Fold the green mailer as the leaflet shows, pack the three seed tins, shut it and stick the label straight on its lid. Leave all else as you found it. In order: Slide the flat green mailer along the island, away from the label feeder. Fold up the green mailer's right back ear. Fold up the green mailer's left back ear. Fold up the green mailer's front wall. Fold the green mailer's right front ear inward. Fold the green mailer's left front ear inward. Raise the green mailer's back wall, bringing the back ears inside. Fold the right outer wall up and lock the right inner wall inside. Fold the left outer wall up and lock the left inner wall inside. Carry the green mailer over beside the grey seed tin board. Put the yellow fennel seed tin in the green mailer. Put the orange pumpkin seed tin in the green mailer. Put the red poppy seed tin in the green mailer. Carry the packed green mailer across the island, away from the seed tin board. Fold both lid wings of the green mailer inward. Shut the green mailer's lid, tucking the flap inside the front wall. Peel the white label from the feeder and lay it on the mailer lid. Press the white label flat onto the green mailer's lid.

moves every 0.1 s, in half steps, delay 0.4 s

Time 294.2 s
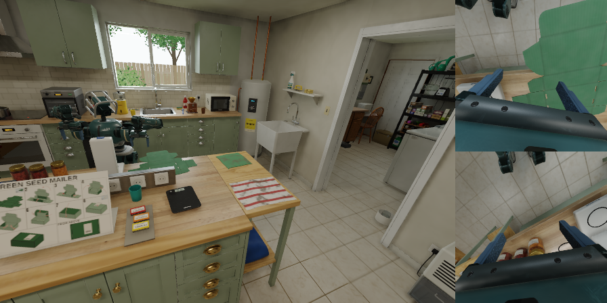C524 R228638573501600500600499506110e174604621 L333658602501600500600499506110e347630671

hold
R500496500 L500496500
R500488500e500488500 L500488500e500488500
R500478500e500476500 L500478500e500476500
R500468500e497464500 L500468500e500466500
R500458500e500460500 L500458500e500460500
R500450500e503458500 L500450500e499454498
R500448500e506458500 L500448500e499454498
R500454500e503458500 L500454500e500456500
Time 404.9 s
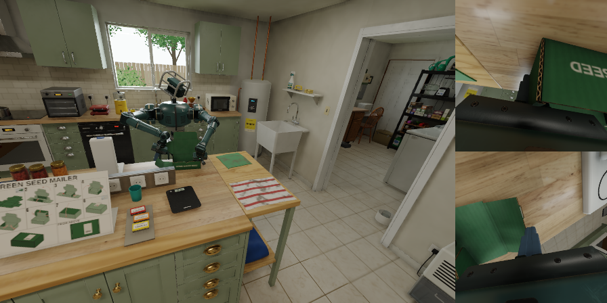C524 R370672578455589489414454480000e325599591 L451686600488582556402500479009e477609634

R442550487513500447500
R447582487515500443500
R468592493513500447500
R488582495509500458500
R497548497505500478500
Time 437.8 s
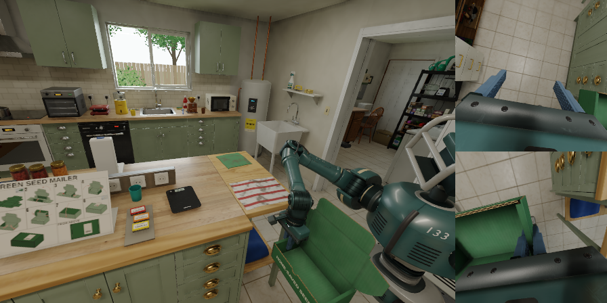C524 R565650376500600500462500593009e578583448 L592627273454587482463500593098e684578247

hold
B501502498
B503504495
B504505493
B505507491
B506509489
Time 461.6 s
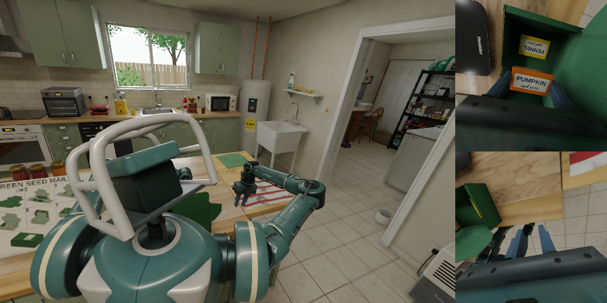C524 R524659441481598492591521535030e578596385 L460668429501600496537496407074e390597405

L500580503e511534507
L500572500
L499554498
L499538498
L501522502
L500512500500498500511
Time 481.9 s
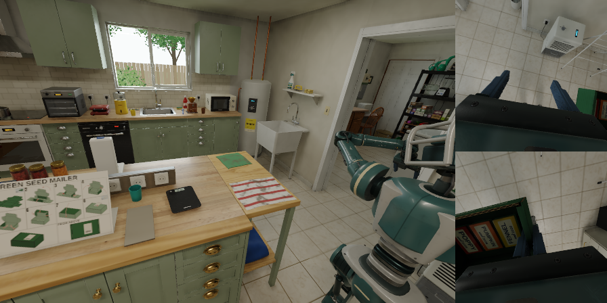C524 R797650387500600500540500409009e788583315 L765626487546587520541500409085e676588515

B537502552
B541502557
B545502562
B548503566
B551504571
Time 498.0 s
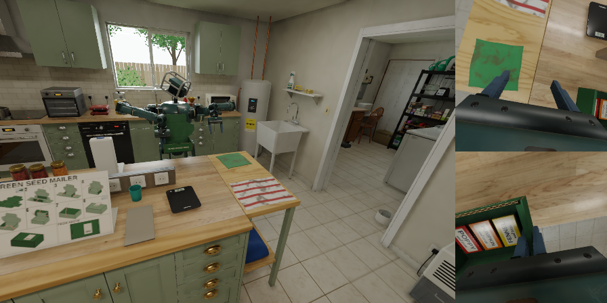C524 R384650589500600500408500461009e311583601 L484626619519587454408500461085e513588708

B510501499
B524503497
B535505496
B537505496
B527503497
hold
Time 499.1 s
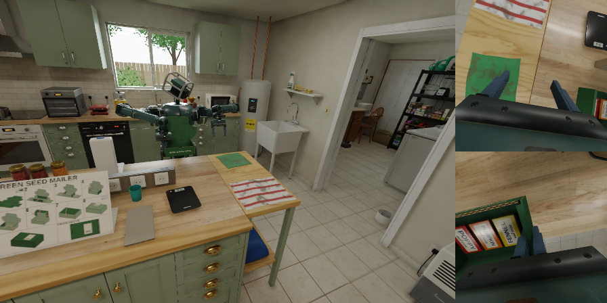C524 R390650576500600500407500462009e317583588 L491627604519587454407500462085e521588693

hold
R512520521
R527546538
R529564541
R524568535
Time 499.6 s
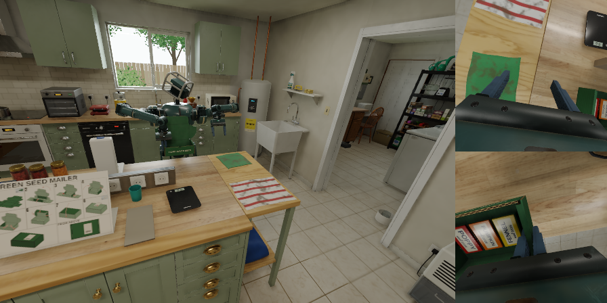C524 R390650576500600500407500462009e317583589 L491626604519587454408500462085e520588693

R514570522
R505570509
R501558502
R500546500e510516494
R501538502
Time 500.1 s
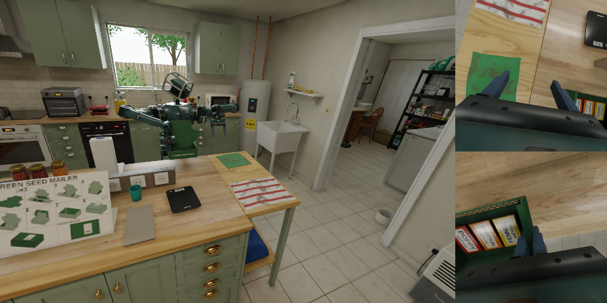C524 R396664584500600500407500462009e325588584 L491626604519587454408500462085e520588693

R500536503
R500528500
R500520500500500500521
R500510500
hold
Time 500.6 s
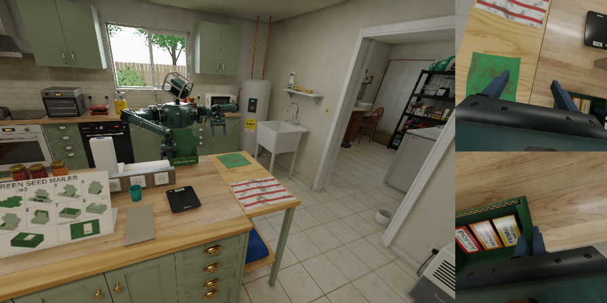C524 R396679585500600500407500462009e328594582 L491626604519587454408500462085e520588693

hold
hold
hold
R500496500
R500470500
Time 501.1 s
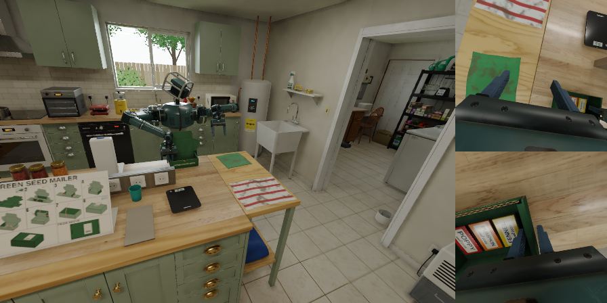C524 R396682585500600500407500462030e329595582 L491626604519587454408500462085e520588693

R500444500500500500507
R500438500
R500444500
R499446498
R499444498
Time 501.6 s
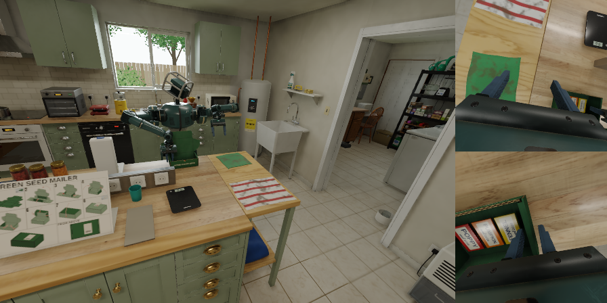C524 R396674585500600500407500462037e327592583 L491626604519587454408500462085e520588693

R493444498
R487444498500506500500e479472515 L495500504501496502460
R481446496503530500500e476472518 L472504516509472508460
R478448495504556499500e471474519 L444506529517446517460
R474450494506570500500 L429506537522436520461
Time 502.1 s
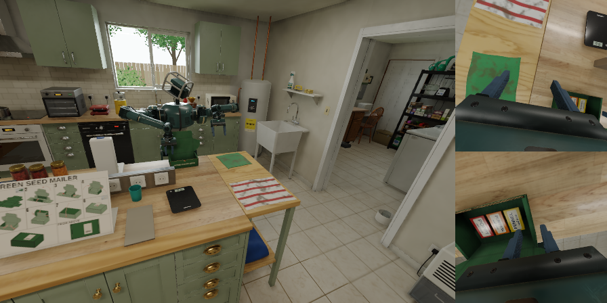C524 R396661585500600500407500462037e323586586 L491626604519587454408500462085e520588693

R471452493506572500500 L424506541524434522500
R471454496504572499500 L421508540522432523500
R470456502504570499500 L419508540518432524500e471472456
R469460510506570498500 L419510537513432528500e480480473
R471466519505572496500 L420510536506432532500e488488486
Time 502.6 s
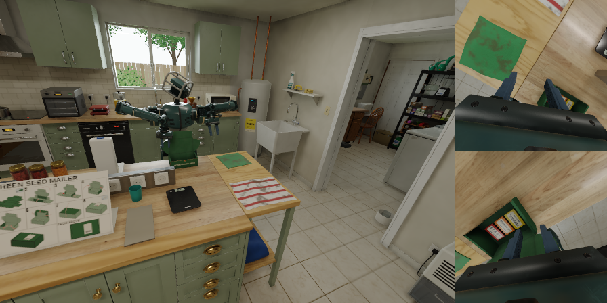C524 R389646583502600504401501510037e315579591 L477628612521595477434497425048e515580681

R479480531503570497500 L424514531503432531500e496494495
R485492541503568497500 L428518527503434531500
R489500543503556497500 L445528518502444527500
R493506538503540497500 L462536511501456520500
R496514529502522499500 L478538505500476513500
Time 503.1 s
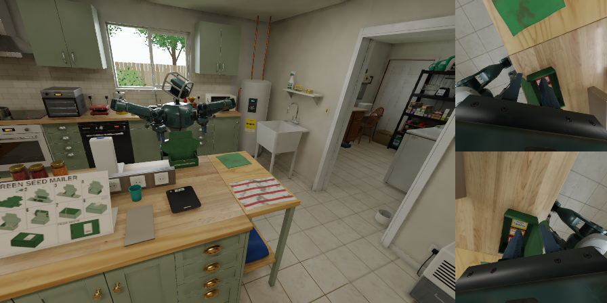C524 R382637587508600505428502570037e304576598 L455631622503600495492495400036e510575674

R497520521e498496504 L490532501
R499514511 L497518497
hold
hold
L501500502
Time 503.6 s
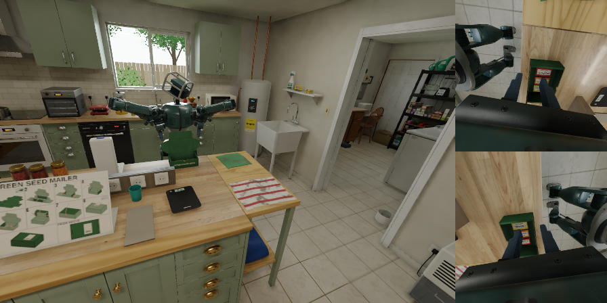C524 R380639596512599504454502589037e299576601 L446640625489599495525498403036e512578673

R502506499500500500491 L501506502500498500491
R509528492499496498500 L503528500499496498500
R515550490496492498476 L503550497497494497475
R512550492 L502548496497494500500
R506534498500498500481 L499534498498498501481
R503516500 L498516501500500500500
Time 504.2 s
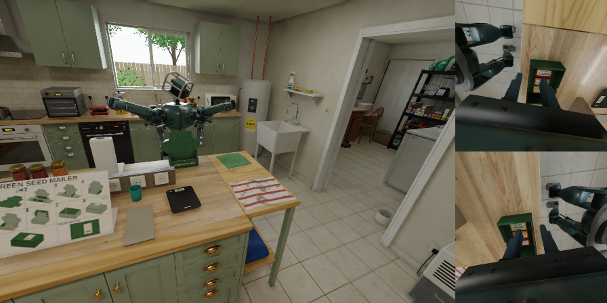C524 R381644596512599503452503588023e300576600 L446644625490599494527497404023e512579672

hold
hold
R503504497500496500500 L500506497500504500500
R509504489500476500500 L502506487502524499500
R514504480501452502500 L503506476503550500500
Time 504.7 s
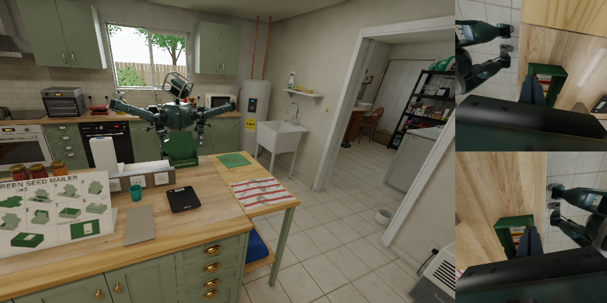C524 R382650595512599503450503587002e303578597 L446650625489599493528496404002e512582671

R525504474505428503500 L503506463504574499500
R532504470507410502500e555508469 L499508456506592500500e480514452
R541506474508402501500 L491508452505600503500
R543508477510402499500 L485510455505602503500
R545508482513404500500 L479512457506600508500
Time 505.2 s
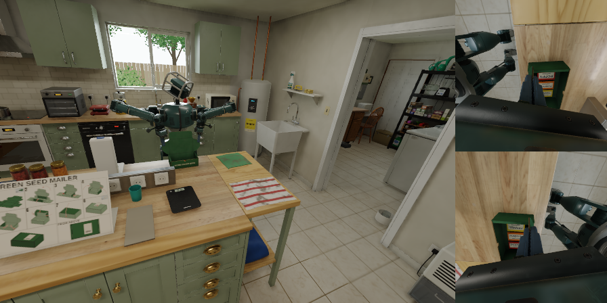C524 R385650592508599508425501566002e307580594 L446650620488599500496499400002e512584667

R547512487517408499500 L478514458509596514500
R545516488527420498500 L479518460517582520500
R540522485535438502500 L483524462525564523500
R529530478545464507500 L493534464536536527500
R522536473551488514500 L503540466546512524500
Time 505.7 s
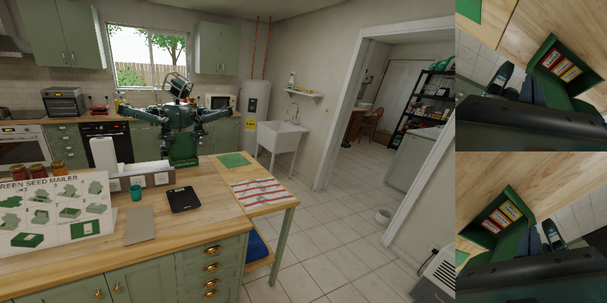C524 R395651587493597522402497483002e326585585 L443651609488597521418503442002e503591650

R518540475550500518500 L508542472548502520500
R513534481541502518500 L506538479540500516500
R508520491523502509500 L499524490523500509500
hold
R504500502
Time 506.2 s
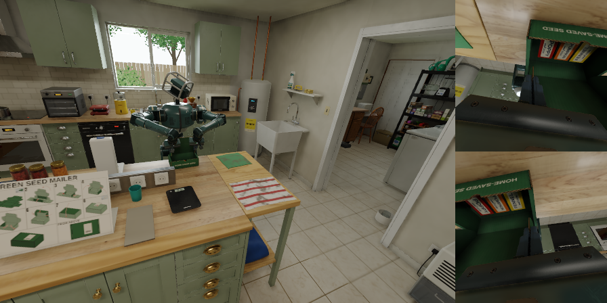C524 R402659581475578557411504454002e349601581 L443659600477578558405495469002e489607635

hold
L497504500500498497520
L502504496506492498500
L509502492509488498500
L516486481503490497500e489484493
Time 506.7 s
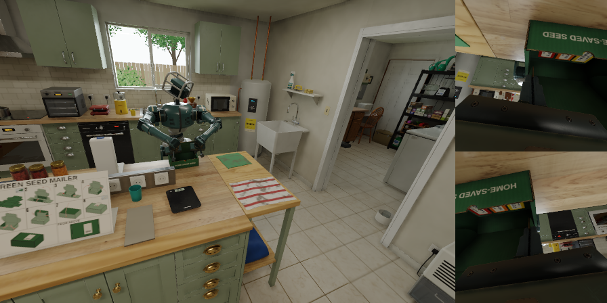C524 R402662580471571565411505455002e355606581 L443662599474571566405494469002e484611632

L515474474495494494500e486466493
L512470477487498490500e497458500
L510474487482500491500
L520476496481500493500
L532478504482500494500
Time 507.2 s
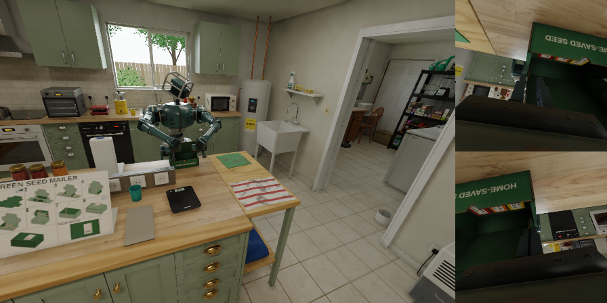C524 R403662580472571565411505455002e355606581 L446660595471570565408497462022e482609631

L550472515486506493500
L562460526489516491540
L556440532481540484540e524420537
L537426531471562475540e504386541
L502426533466574469540e490388540
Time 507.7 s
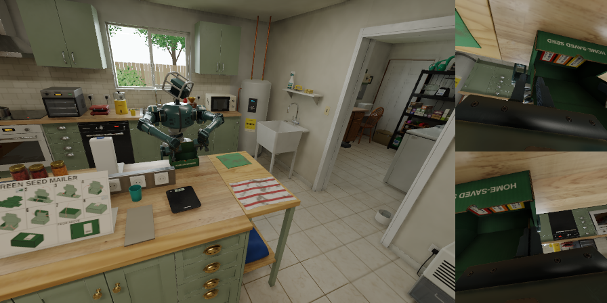C524 R403662580472571565411505456002e355606581 L453653595477581554407498463022e490600637

L468440530467576467540e479412531
L439466520467576467540e463432513
L420488510465576472540e453448500
L409506498460574484538
L409516485456574495500
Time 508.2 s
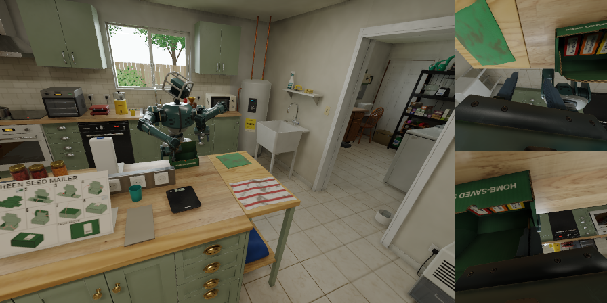C524 R403662580472571565411505456002e355606581 L458636604522592531403518515061e491575647

L419524469454572502500e494504492
L432530453454574505500
L447532443454574505500
L457528442457570502500
L468524453470550502500
